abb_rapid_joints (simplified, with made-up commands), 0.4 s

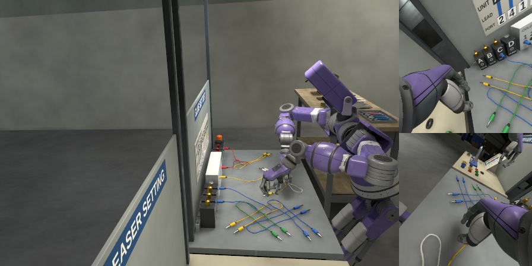R joints 113 48 -110 132 72 -40 10, 329 -32 89, -8 -3 -100, 20 98 -4, 26, tips 15 26 125, 24 67 126, 6 67 125, -10 40 66. L joints 149 86 -119 124 66 -68 53, 461 352 224, 1 0 -100, -98 -17 -1, 26, tips 15 -26 124, 23 -67 126, 6 -67 125, -10 -41 66. Torso joints 442. Base. Camera 592 1544 899, 13 -94 -32, -99 -12 -5
T_ROB_R: MoveAbsJ [113.0,47.7,-110.2,131.6,72.4,-40.3,10.3], v10, fine, tool0;
T_ROB_R: g_MoveTo 25.8;
T_ROB_R: Set_thumb [15.1,26.4,124.5];
T_ROB_R: Set_index [23.7,67.0,125.6];
T_ROB_R: Set_middle [6.2,67.5,125.4];
T_ROB_R: Set_ring [-10.2,40.3,65.8];
T_ROB_L: MoveAbsJ [148.5,85.8,-118.7,124.0,65.9,-68.4,52.6], v10, fine, tool0;
T_ROB_L: g_MoveTo 25.7;
T_ROB_L: Set_thumb [14.6,-26.3,124.5];
T_ROB_L: Set_index [23.4,-66.9,125.8];
T_ROB_L: Set_middle [6.0,-67.2,124.8];
T_ROB_L: Set_ring [-10.0,-40.5,65.8];
Set_torso [441.9];
Set_base [0.0,0.0,0.0];

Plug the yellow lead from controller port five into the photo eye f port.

T_ROB_R: MoveAbsJ [104.0,45.5,-101.4,136.9,41.7,-62.7,66.2], v100, fine, tool0;
T_ROB_R: g_MoveTo 26.3;
T_ROB_R: Set_thumb [15.1,26.5,124.5];
T_ROB_R: Set_index [23.5,67.7,125.6];
T_ROB_R: Set_ring [-10.0,40.6,65.5];
T_ROB_L: MoveAbsJ [148.7,85.8,-118.5,124.1,66.0,-68.6,52.5], v10, fine, tool0;
T_ROB_L: g_MoveTo 25.8;
T_ROB_L: Set_thumb [14.7,-26.2,124.5];
T_ROB_L: Set_index [23.4,-66.8,125.8];
T_ROB_L: Set_middle [5.9,-67.3,124.8];
T_ROB_L: Set_ring [-10.0,-40.0,65.2];
Set_torso [440.5];
